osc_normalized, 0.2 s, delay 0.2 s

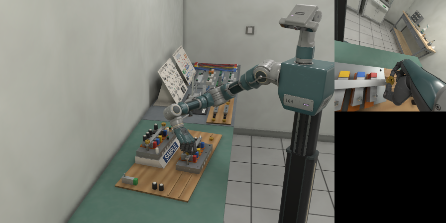R 367 -396 98, 4 1 -100, 16 99 1, 10, tips 18 29 107, 18 63 108, 7 45 63, -10 43 56, -22 42 51. Base. Camera 1581 572 959, -69 -62 -38, -67 74 -1

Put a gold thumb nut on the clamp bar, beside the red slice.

[0.000, 0.003, -0.019, 0.000, 0.000, 0.000, 1.00, 0.000, 0.000, 0.000, 0.000, 0.000, 0.000, 0.000, 0.000, 0.000, 0.000, 0.000, 0.000, 0.000, 0.000, 0.000, 0.000, 0.000, 0.000]
